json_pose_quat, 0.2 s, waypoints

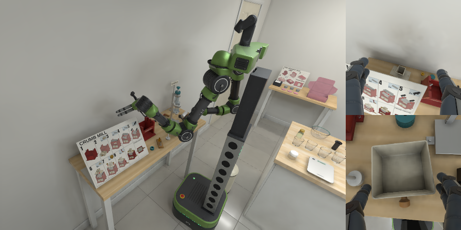R 352 41 43, 47 0 -88, 0 -100 0, 126, tips 0 -73 146, 12 72 147, -12 72 147. L 537 464 372, 82 4 -58, 5 -100 0, 126, tips 0 75 145, 12 -74 147, -12 -74 147. Base. Camera -185 1181 981, 40 -75 -53, -84 -53 11
{"right": {"position": [0.352, 0.041, 0.043], "rotation": [0.001, -0.970, -0.002, -0.242], "gripper": 0.126, "thumb": [0.000, -0.073, 0.146], "index": [0.012, 0.072, 0.147], "middle": [-0.012, 0.072, 0.147]}, "left": {"position": [0.537, 0.464, 0.372], "rotation": [0.010, -0.888, -0.023, -0.460], "gripper": 0.126, "thumb": [0.000, 0.075, 0.145], "index": [0.012, -0.074, 0.147], "middle": [-0.012, -0.074, 0.147]}, "base": [0.000, 0.000, 0.000]}

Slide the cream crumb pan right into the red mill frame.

{"right": {"position": [0.352, 0.042, 0.043], "gripper": 0.105, "thumb": [0.000, -0.061, 0.146], "index": [0.012, 0.060, 0.147], "middle": [-0.012, 0.060, 0.147]}}
